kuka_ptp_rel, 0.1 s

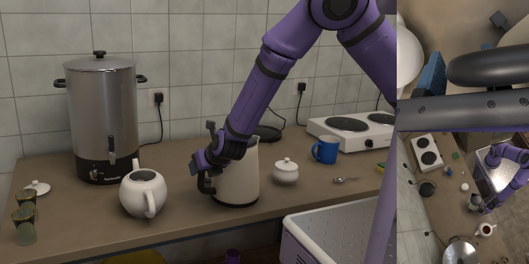R joints -82 41 -23 121 -106 25 164, 595 409 126, 73 12 -67, 12 -99 -5, 47. Camera -310 763 611, 87 -33 -36, -35 -94 2

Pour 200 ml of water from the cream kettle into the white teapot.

PTP_REL {A1 0.15, A2 0.13, A3 0.06, A4 -0.10, A5 -0.19, A6 -0.01, A7 0.14}
